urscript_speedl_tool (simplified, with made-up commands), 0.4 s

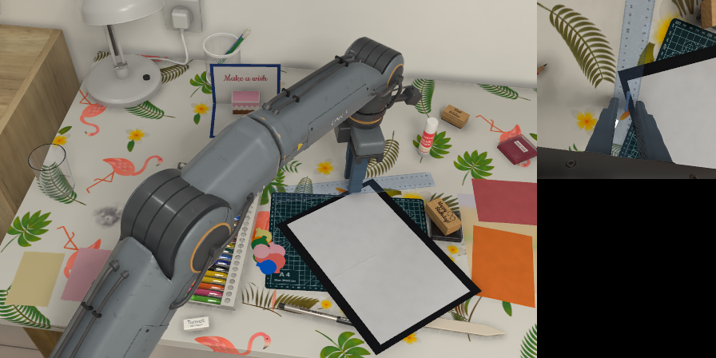R 161 871 723, 0 100 -1, 13 -1 -99, 24. Camera 1649, 0 77 64, 100 0 0

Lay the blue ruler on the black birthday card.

speedl(in_tool([0.000, -0.001, 0.023, 0.00, 0.00, 0.00]), a=5)
rq_move(207)
